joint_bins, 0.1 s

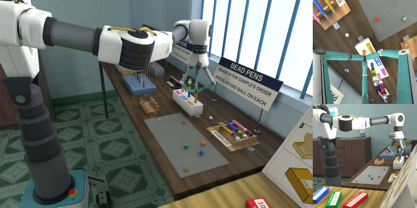R joints 77 14 -77 68 72 -93 -76, 702 -41 75, 0 0 -100, -62 79 0, 6, tips 0 -9 166, 8 5 167, -9 5 167. Torso joints 346. Base. Camera 332 -883 506, 19 87 -46, 98 -22 0

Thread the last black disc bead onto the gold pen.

128 128 128 128 128 128 128 12 128 128 128 129 129 127 127 129 127 128 128 128 128
